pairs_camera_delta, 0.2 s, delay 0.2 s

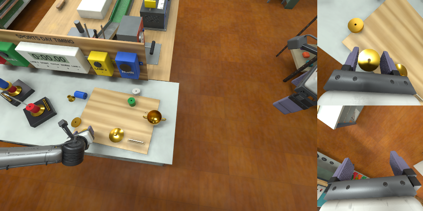R 357 -28 378, -5 36 93, 74 -62 28, 94. L -359 131 686, -26 -24 93, 92 -36 17, 55. Base. Camera 1626, 0 -42 -91

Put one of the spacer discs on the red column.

R: position x=+0 y=+0 z=+0 | L: position x=-78 y=-55 z=-36 rotation rx=+0.4 ry=-1.8 rz=-3.9 grip=-10 | base forward=+0 left=+0 turn_left=+0.0
